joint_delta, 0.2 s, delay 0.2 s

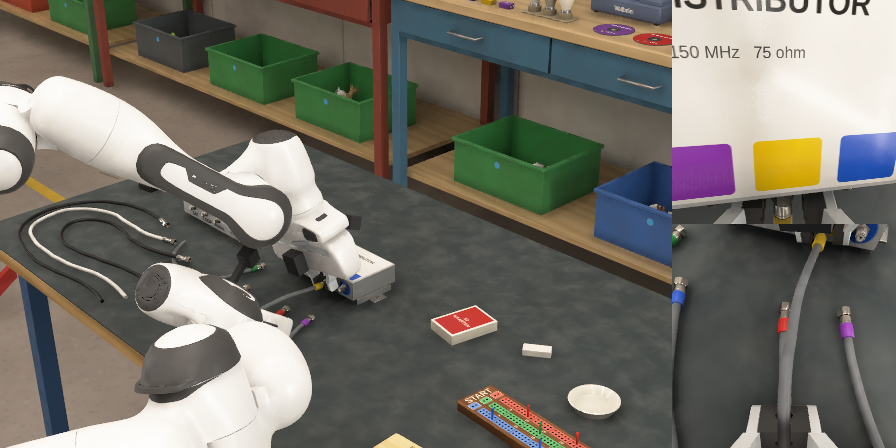R joints 162 -82 -106 97 -138 46 -103, 655 126 36, 69 40 -60, 50 -86 0, 6. L joints 22 47 -12 81 17 39 16, 816 177 37, 24 -10 -97, 20 -97 15, 21. Camera 49 -1336 968, 42 80 -44, 88 -48 -3

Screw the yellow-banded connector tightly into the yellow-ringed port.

R501499500497498499500497 L418480593543633435374486
